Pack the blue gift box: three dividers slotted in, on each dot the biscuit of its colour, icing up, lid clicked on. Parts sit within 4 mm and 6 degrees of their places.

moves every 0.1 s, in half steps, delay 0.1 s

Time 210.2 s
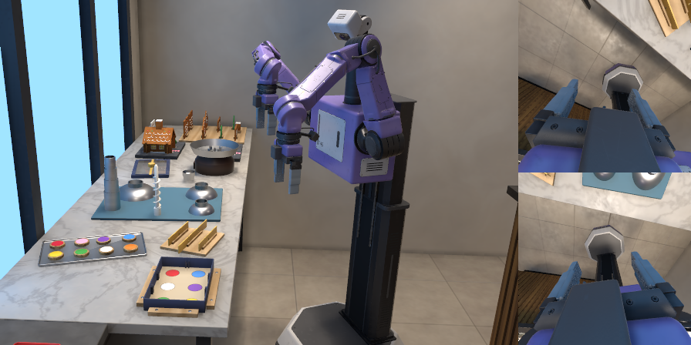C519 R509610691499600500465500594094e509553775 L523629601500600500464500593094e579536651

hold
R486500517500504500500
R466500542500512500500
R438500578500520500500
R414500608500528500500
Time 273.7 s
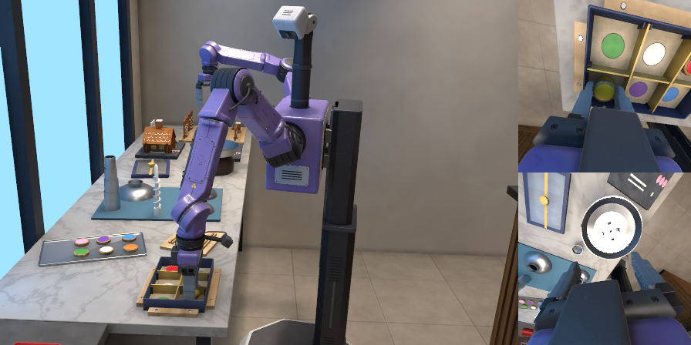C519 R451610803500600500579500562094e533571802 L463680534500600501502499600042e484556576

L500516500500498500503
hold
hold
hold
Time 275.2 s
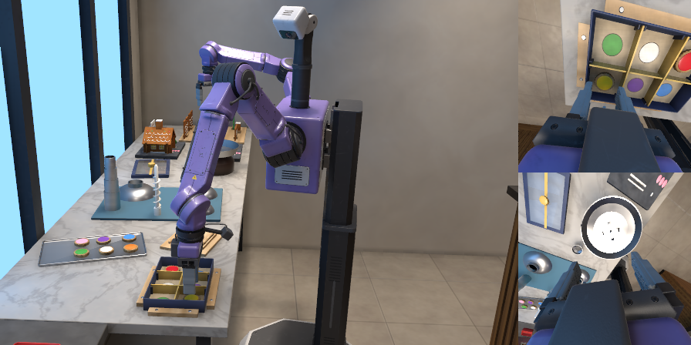C519 R451610803500600500579500562094e533571802 L463671535500600500501500600045e486551582

L403458565
L377478581
L367494590500502500500
L362500594500502500508
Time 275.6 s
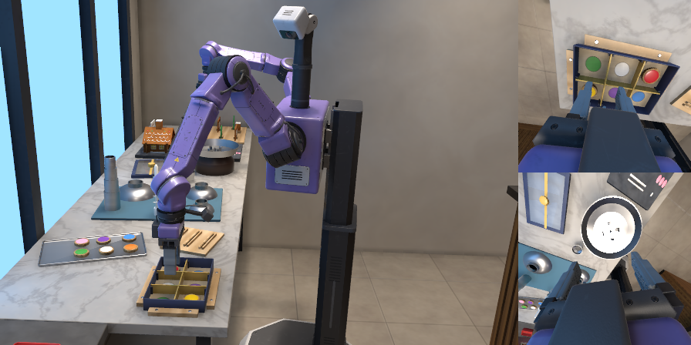C519 R451610804500600500579500562094e533571802 L445665547500600500501500600045e479549593

L362500594
L362500594e439532561
L362500594
L361502595
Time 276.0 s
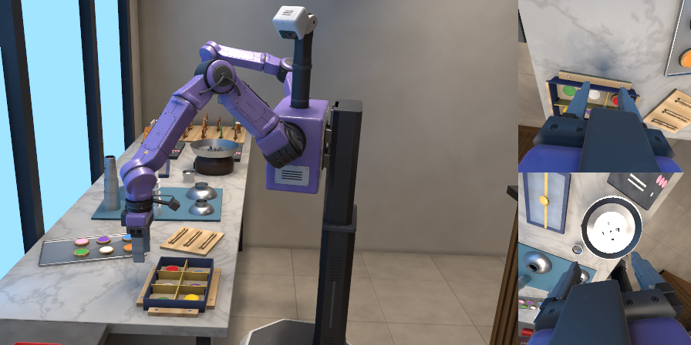C519 R451610804500600500579500562094e533571802 L423665562501600500502500600053e469554603

L361502595
L359500594
L361500592
L362506591
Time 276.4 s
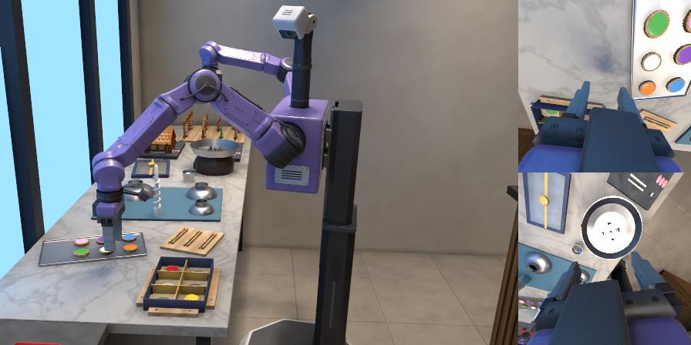C519 R451610804500600500579500562094e533571802 L400666577501600500502500600053e460563610

L368526589
L377548581
L408568561
L440572537
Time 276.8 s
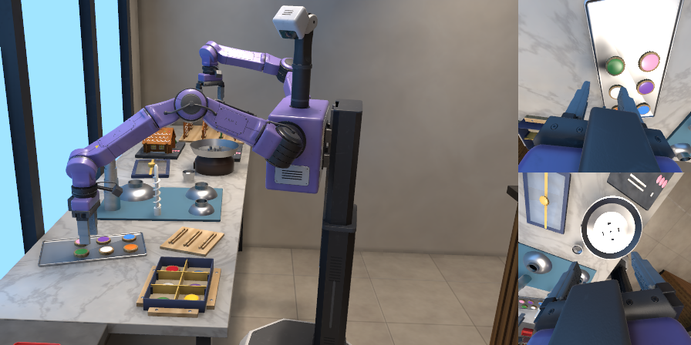C519 R451610804500600500579500562094e533571802 L380672591501600500502500600053e452580613

L472552516
L490528503
hold
hold
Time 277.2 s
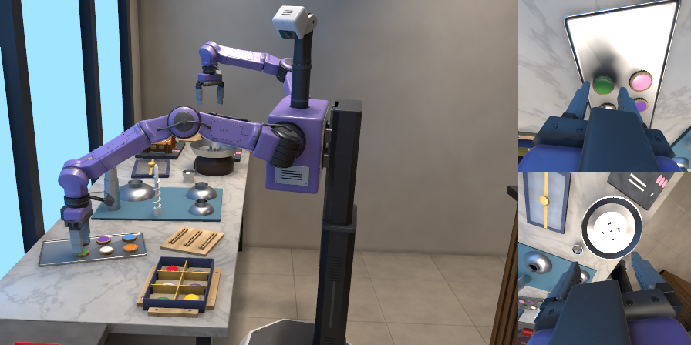C519 R451610803500600500579500562094e533571802 L376678593500600500502500600053e449587613

hold
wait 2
L499498498
hold
hold
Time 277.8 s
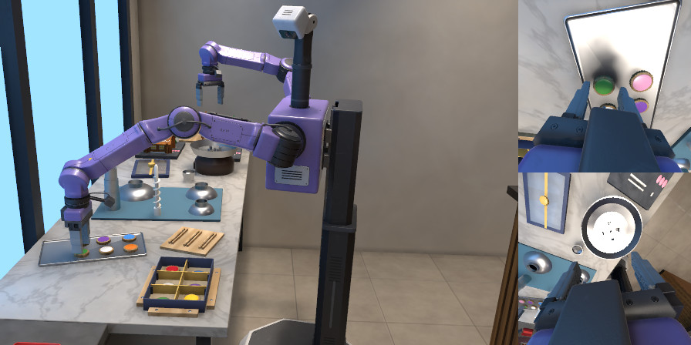C519 R451610804500600500579500562094e533571802 L376678593500600500502500600053e449587613

hold
L499512498
L499522498
L499528498
L499526498
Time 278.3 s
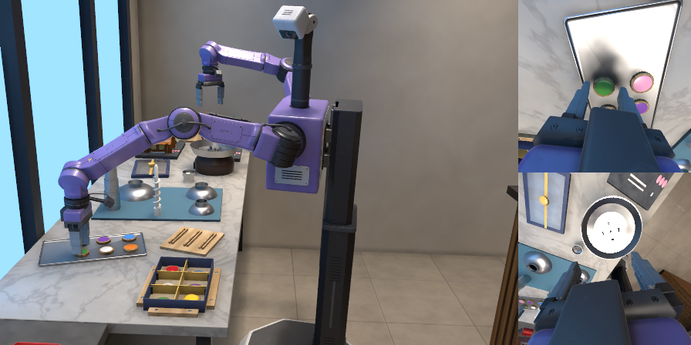C519 R451610804500600500579500562094e533571802 L376680593500600500502500600053e449590613

L500516500
hold
hold
L500500500500500500488
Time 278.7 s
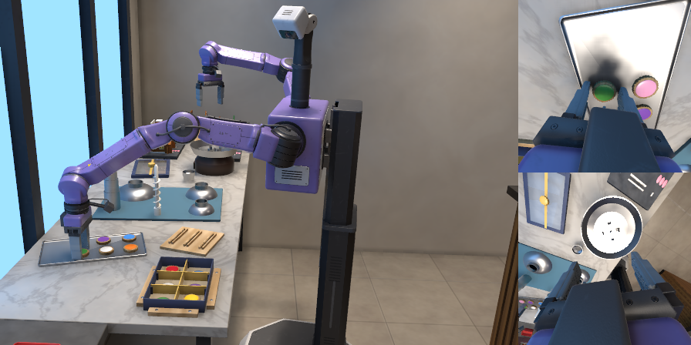C519 R451610804500600500579500562094e533571802 L376683593500600500502500600053e449591613

hold
hold
hold
hold
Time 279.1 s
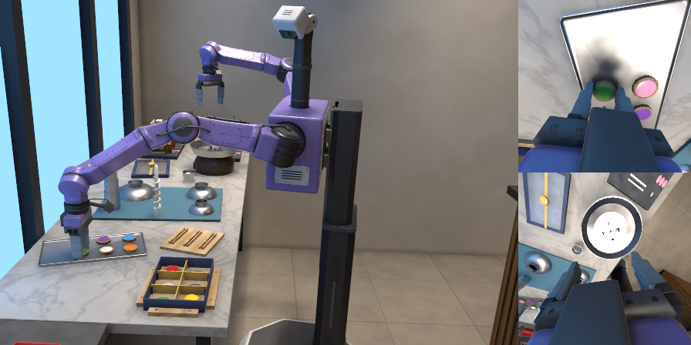C519 R451610804500600500579500562094e533571802 L376683593500600500502500600042e449591613

hold
L500486500e500494510
L503468497e505478512
L517434486e515440508
L537408472
L566404445
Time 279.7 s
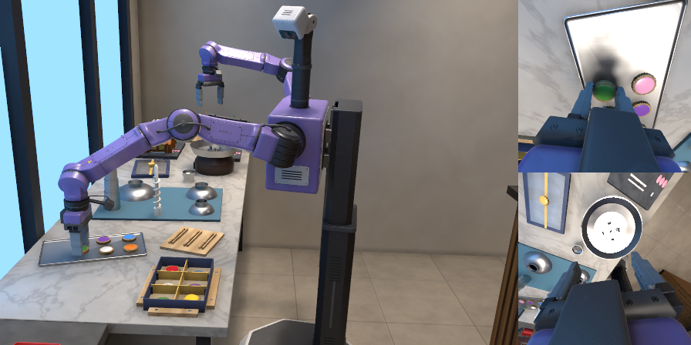C519 R451610803500600500579500562094e533571802 L376679592500600500502500600042e449588614

L592420423
L614450405
L625476396
L629492393
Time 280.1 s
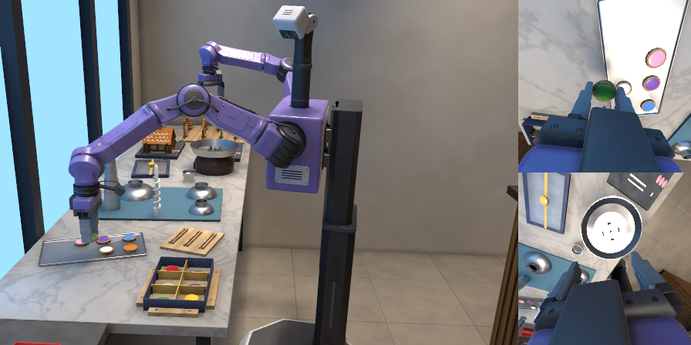C519 R451610804500600500579500562094e533571802 L391665580499600500502500600042e459566610

L631500391e548444455
L630500394
L632500393
L630500394
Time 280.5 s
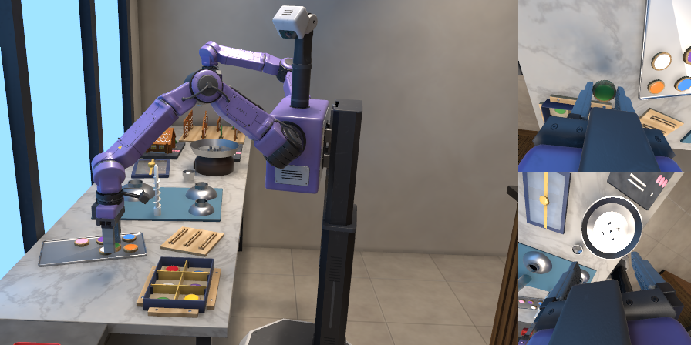C519 R451610804500600500579500562094e533571802 L412664562500600500502500600042e467557601

L629502393
L628512394
L622524399499498498500
L601540418
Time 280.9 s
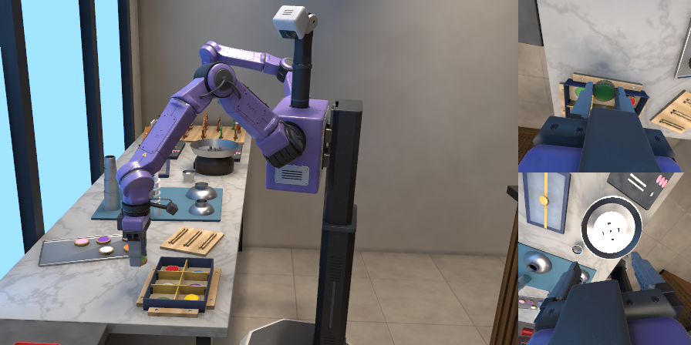C519 R451610804500600500579500562094e533571802 L433665545500600500502500600042e475554590

L574546439
L543536464
hold
hold
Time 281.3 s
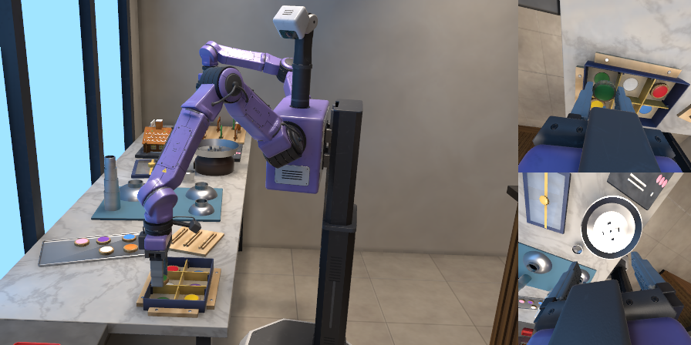C519 R451610803500600500579500562094e533571802 L445671535500600500501500600042e478556583

hold
hold
hold
hold
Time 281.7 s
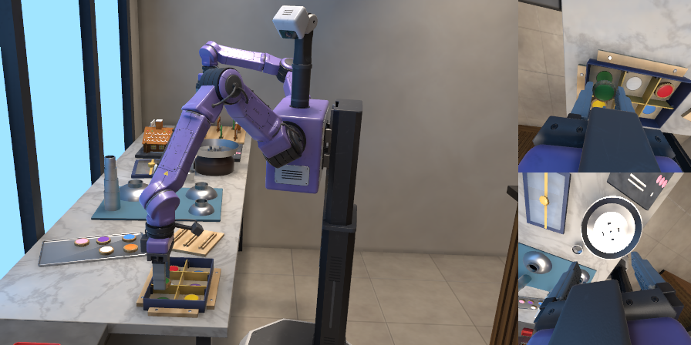C519 R451610804500600500579500562094e533571802 L445672535500600500501500600042e478556583

L500516500
L500532500
L500544500
L499546498
L499542498e485526489
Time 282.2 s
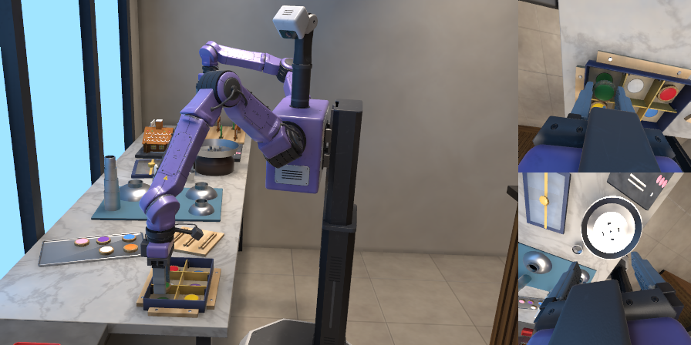C519 R451610804500600500579500562094e533571802 L445676535500600500501500600042e476559581

L500534500e487522490
L500524500e491516495
L500516500500502500503
hold
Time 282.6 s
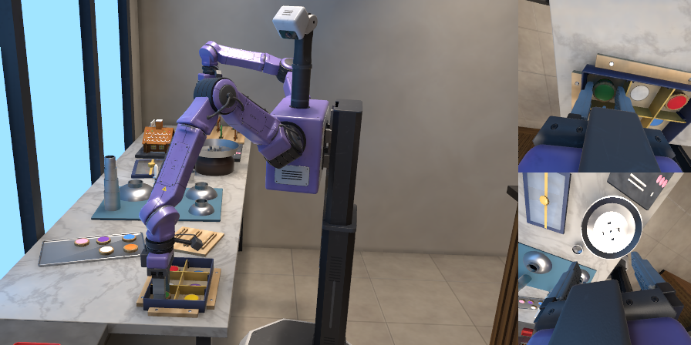C519 R451610804500600500579500562094e533571802 L445682535500600500501500600043e474563579

hold
hold
hold
L501490502
L501478502
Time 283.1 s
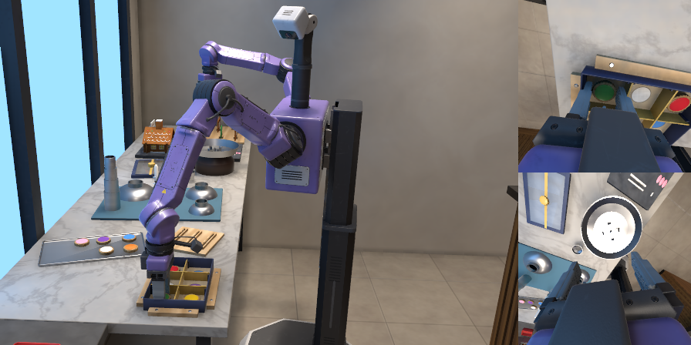C519 R451610804500600500579500562094e533571802 L445683535500600500502500600045e474563579

L500464500
L500454500
L500444500
L497438505
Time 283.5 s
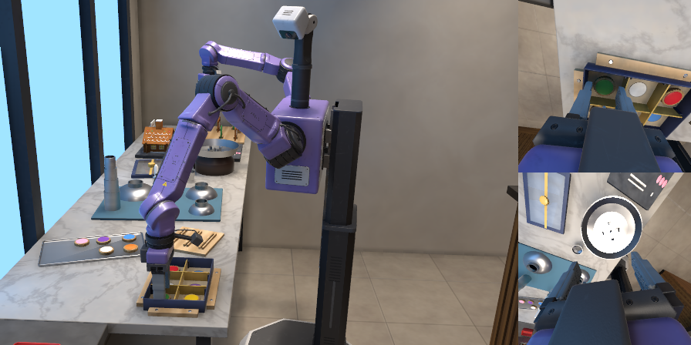C519 R451610804500600500579500562094e533571802 L445676535500600500502500600045e476559582

L481436527
L458440556
L435456588
L419476612
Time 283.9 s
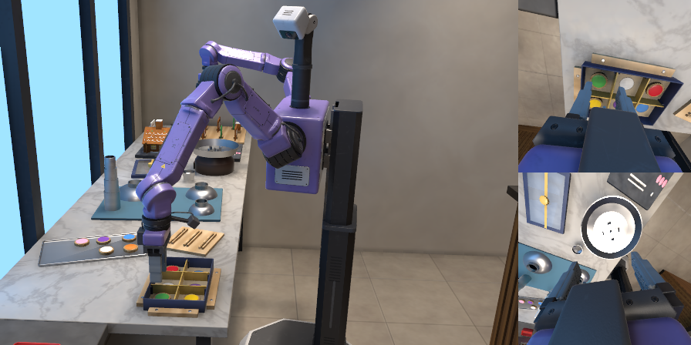C519 R451610803500600501579500562094e533571802 L441667540500600500502500600045e477554587

L410492624
L406500628500500500508e461504582
L406502628e461510582
L404502629e464516579
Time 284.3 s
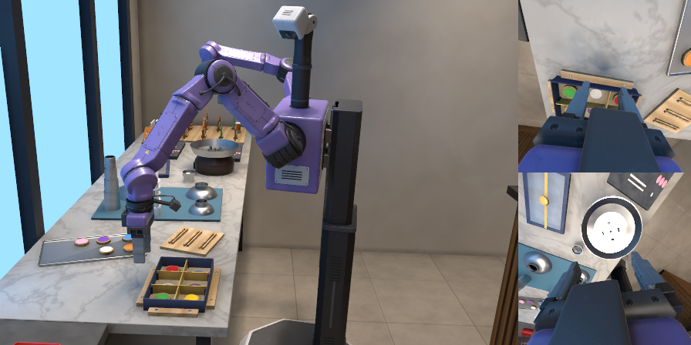C519 R451610804500600500579500562094e533571802 L427665559501600499502501600053e472552599

L404500629501500502500e466520575
L404500629e469524572
L406500628
L406500628
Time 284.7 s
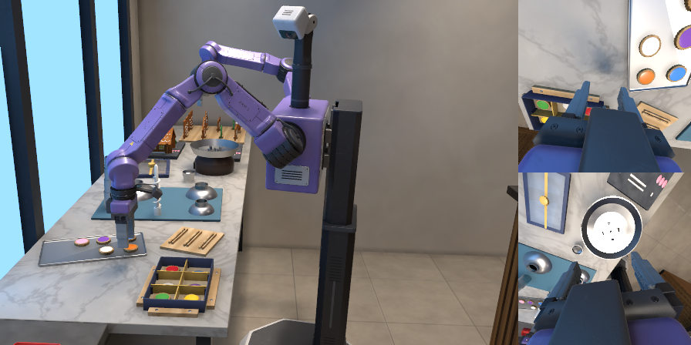C519 R451610804500600500579500562094e533571802 L411665580500600499502501600053e466555613

L406502628
L405508626
L409528622
L417550610
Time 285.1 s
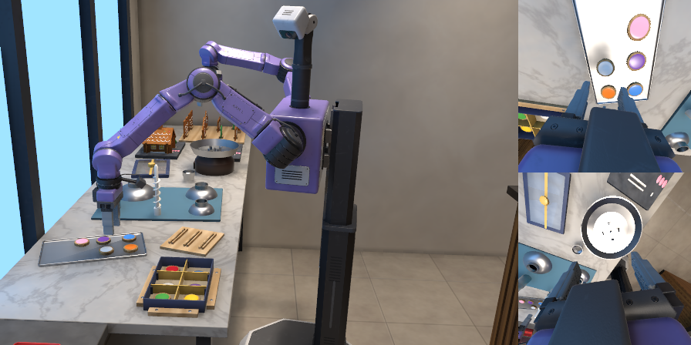C519 R451610804500600500579500562094e533571802 L394666603500600499502501600053e460564625

L438568582
L461570550
L482550523
hold
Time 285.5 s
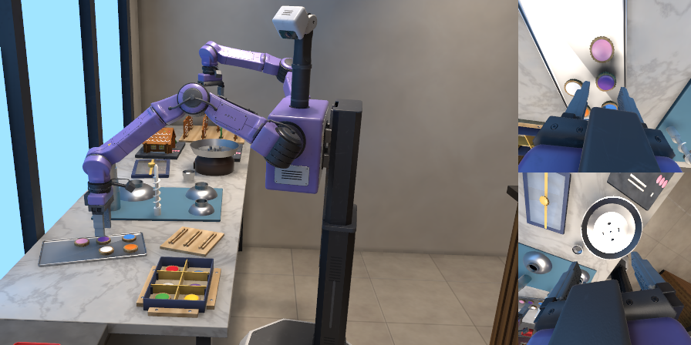C519 R451610804500600500579500562094e533571802 L386676614501600499502501600053e455574628

L500508500
hold
hold
L499500498
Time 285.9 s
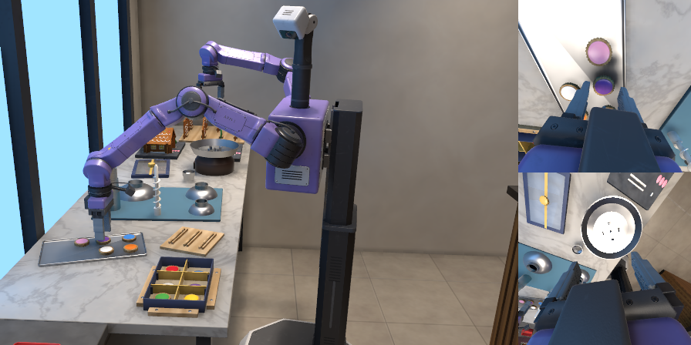C519 R451610804500600500579500562094e533571802 L386678615500600500502500600053e454576628

hold
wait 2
L502510499
L502522499
L502528499
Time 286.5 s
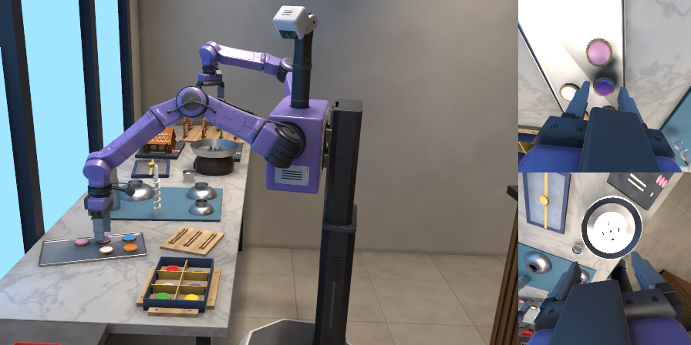C519 R451610804500600500579500562094e533571802 L386679615500600500502500600053e454576628

L500524497
L500516497
hold
L500502500
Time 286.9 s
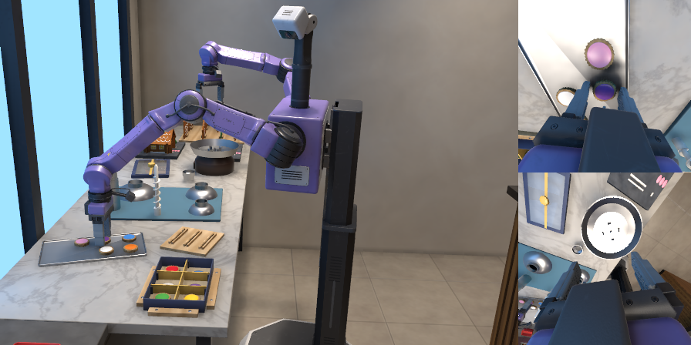C519 R451610804500600500579500562094e533571802 L386683614500600500502500600053e453578628

L500500500500500500487
hold
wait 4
L500486500e505492506
L503468497e512478508
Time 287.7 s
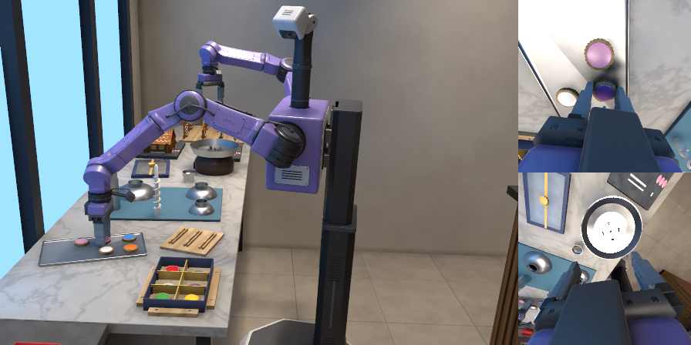C519 R451610804500600500579500562094e533571802 L386683614500600500502500600042e453579628

L517436489e522450505
L535412473e537424498
L564406452e551406489
L589418429e558402483
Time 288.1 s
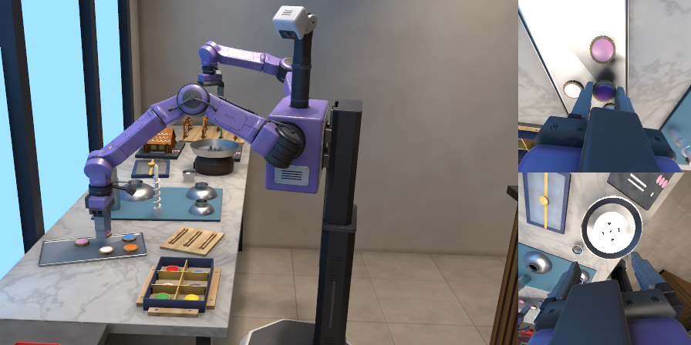C519 R451610804500600500579500562094e533571802 L389673612500600500502500600042e458568628

L610448414e558412473
L621474405e556424464
L626494401e551438455
L627500400e549446449
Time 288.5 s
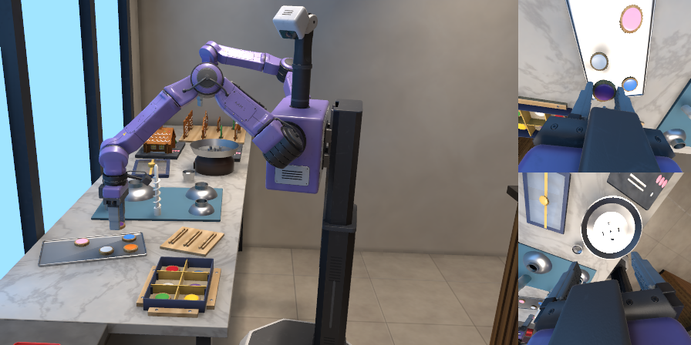C519 R451610804500600500579500562094e533571802 L406664598499600500502500600042e467555623

L630502400e546452446
L630502400e548458442
L630502400e548462439
L630502400e550468438
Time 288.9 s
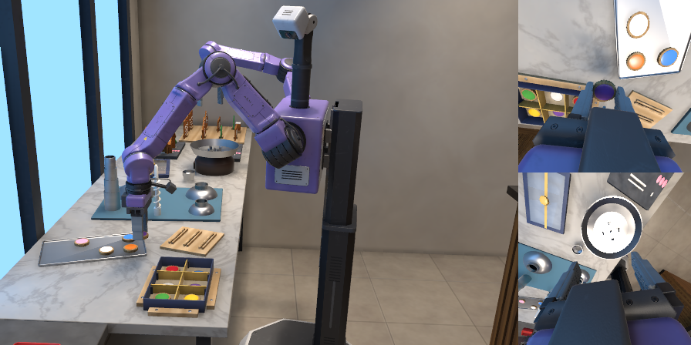C519 R451610804500600500579500562094e533571802 L424664584499600500502500600042e473549616

L629500398e551472437
L627504400e550478435
L624514402e545488429
L621528407e538498424
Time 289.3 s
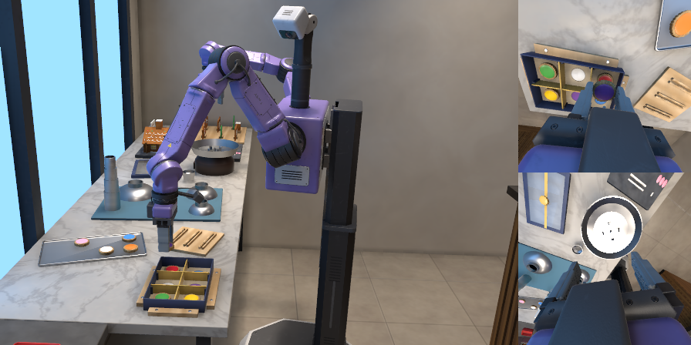C519 R451610804500600500579500562094e533571802 L447664566499600500502500600042e484543602

L599540423e522510427
L574544441e510518437
L542534465
L520520483
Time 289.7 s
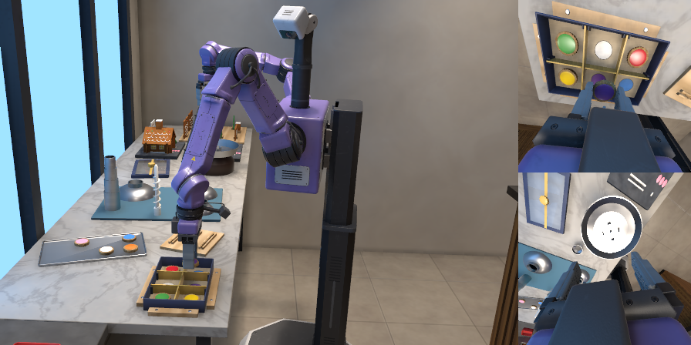C519 R451610803500600500579500562094e533571802 L463670554499600501502499600042e487545591

hold
hold
hold
hold
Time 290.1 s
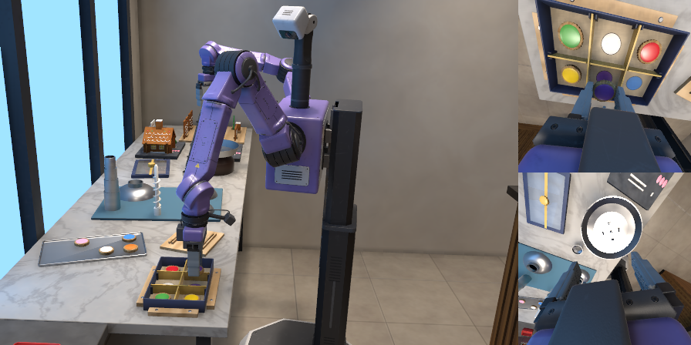C519 R451610804500600500579500562094e533571802 L464672553500600500502500600042e487545590

L500500500
hold
hold
L497516500
L497532500
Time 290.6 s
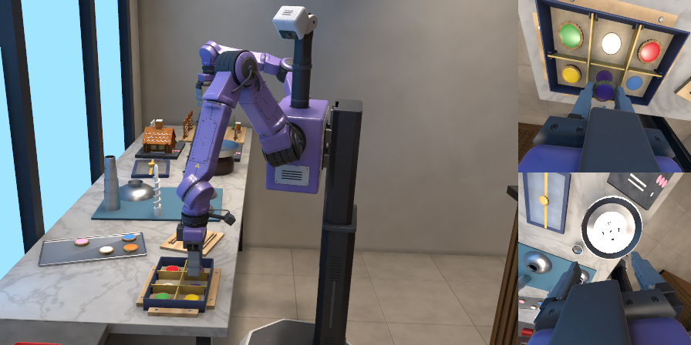C519 R451610804500600500579500562094e533571802 L464672553500600500502500600042e487546590

L497546500
L499546498
L499542498
L500534500
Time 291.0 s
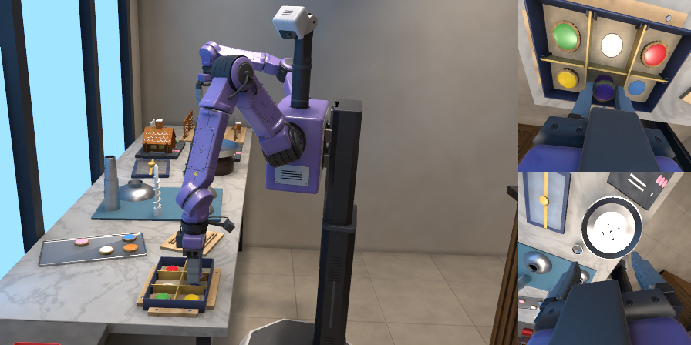C519 R451610803500600500579500562094e533571802 L464679553500600500502500600042e484550586

L501524502
L500516500501498502503
hold
hold
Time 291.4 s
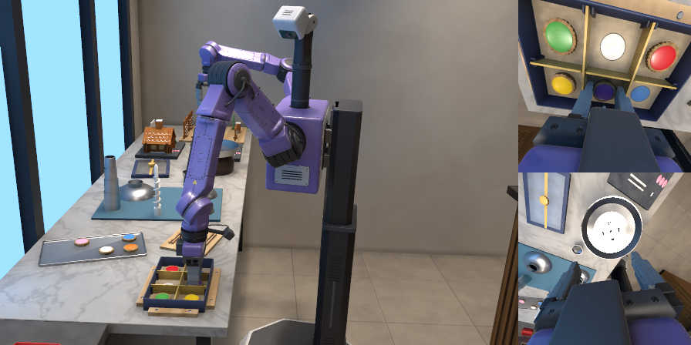C519 R451610804500600500579500562094e533571802 L464683553500600500501500600045e483552583

L500500500500500500500
hold
hold
hold
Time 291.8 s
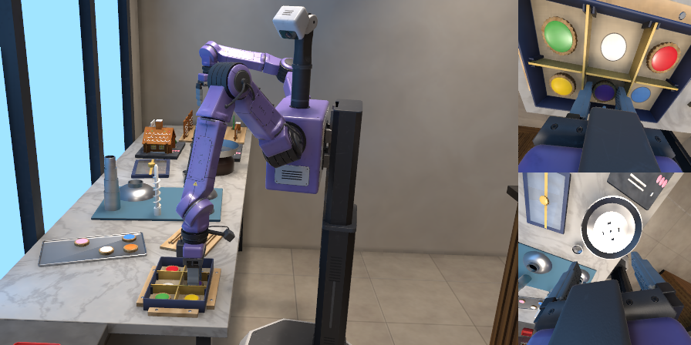C519 R451610804500600500579500562094e533571802 L464683553500600500501500600045e483552583

hold
L500490500
L500480500
L500464500
L500456500
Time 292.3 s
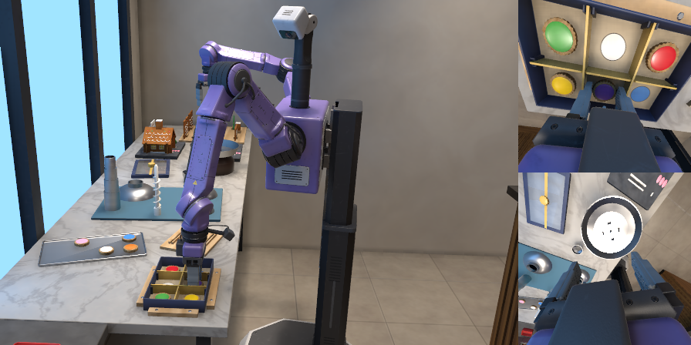C519 R451610803500600500579500562094e533571802 L464681553500600500501500600045e484551585

L500444500
L497438503
L473434517
L444440536
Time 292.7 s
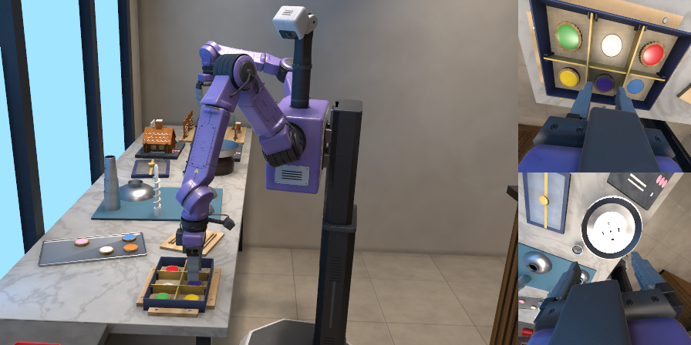C519 R451610803500600500579500562094e533571802 L463674553500600500501500600045e486547589

L411458556
L388478572e453506568
L373494579
L370500585500500500508
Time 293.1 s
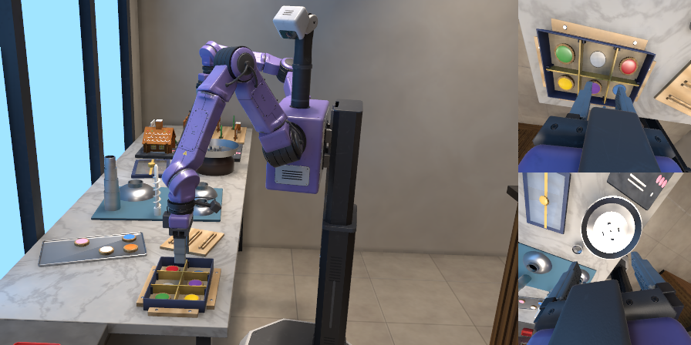C519 R451610804500600500579500562094e533571802 L449665562500600500501500600045e481545602

L369500586
L369500586
L367500584
L367502584
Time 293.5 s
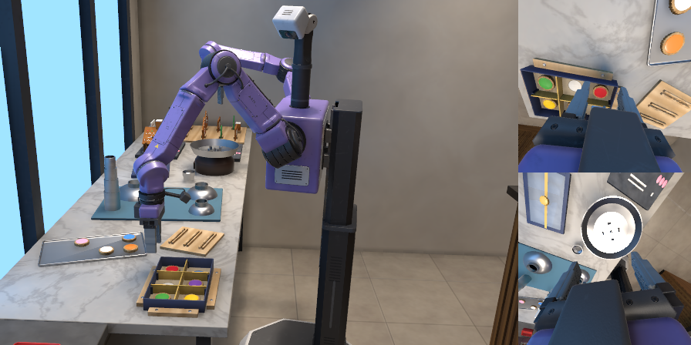C519 R451610804500600500579500562094e533571802 L428665575500600499501501600053e472550612

L369504583e447552546
L370510582e445560543
L376528579e441572536
L387550573e440584524
